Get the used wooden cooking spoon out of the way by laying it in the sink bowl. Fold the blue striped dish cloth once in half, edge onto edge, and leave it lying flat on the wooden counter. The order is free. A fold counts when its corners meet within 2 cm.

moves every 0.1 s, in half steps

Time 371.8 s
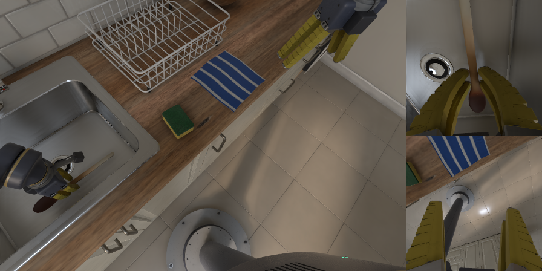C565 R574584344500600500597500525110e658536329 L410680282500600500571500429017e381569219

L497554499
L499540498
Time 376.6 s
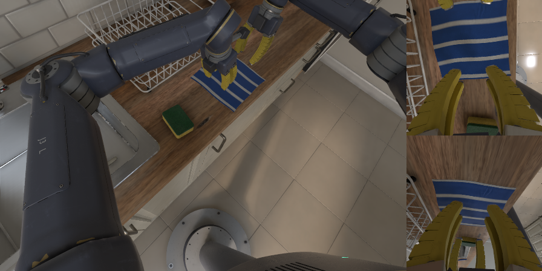C565 R554632394480595477574500433047e621571340 L530632366520595522574500433048e443588312

L505504504502500499500
hold
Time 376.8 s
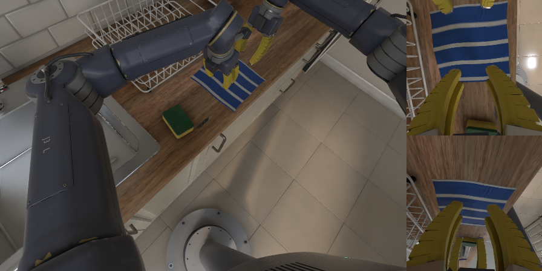C565 R554632394480595477574500433047e621571340 L530632367520595523574500433048e444589312

hold
R500510500 L500508500
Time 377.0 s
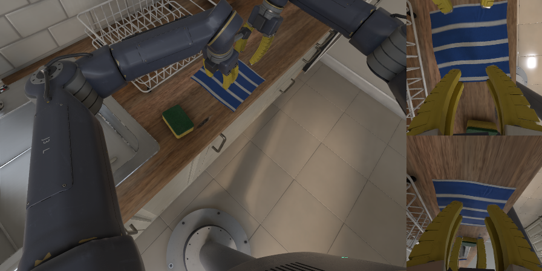C565 R554632394480595477574500433047e621571340 L530632367521595523574500433048e444589312

R500520500 L500518500
R500530500 L500532500
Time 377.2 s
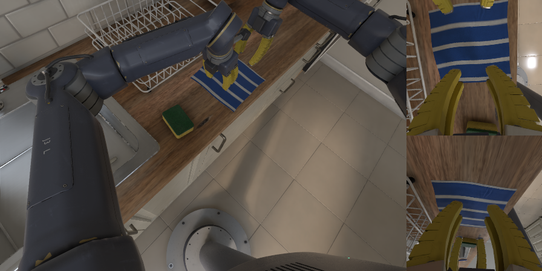C565 R555633394480595477574500433047e620572340 L530633367521595523574500433048e444590311

R500534500 L500536500
R500534500 L500534500
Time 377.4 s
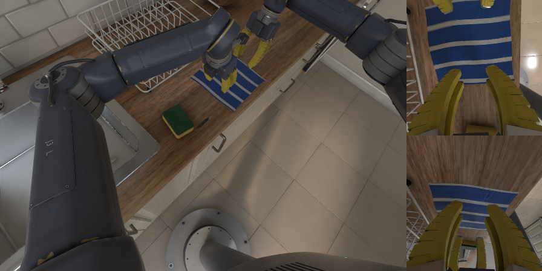C565 R554637393480595477574500433047e620574340 L530637367521595523574500433048e444592311

R500530500 L500528500
R500524500 L500522500
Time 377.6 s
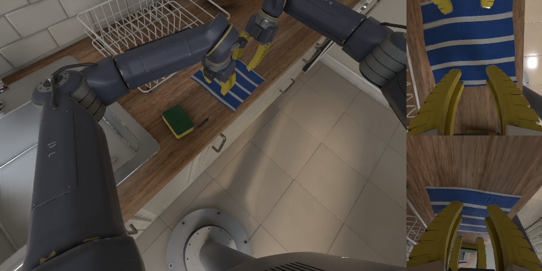C565 R554640394480595477574500433047e619576339 L530640367521595523574500433048e444594310

R500520500 L500518500
R501516502 L500518500
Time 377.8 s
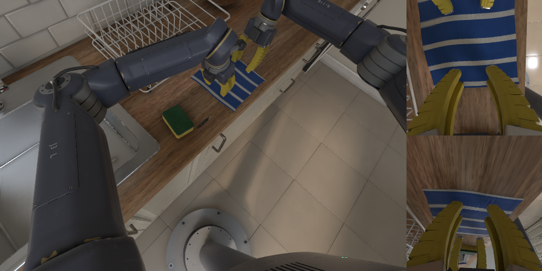C565 R554643393480595477574500433047e619577339 L530642367521595523574500433048e444595310

R501516502 L500518500
R500516500 L500516500
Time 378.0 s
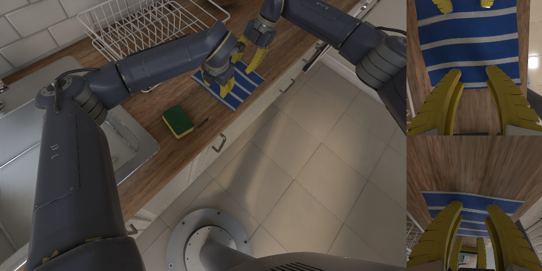C565 R555644394480595477574500433047e618578339 L530644367521595523574500433048e444596309

R500516500 L500512500
L500508500
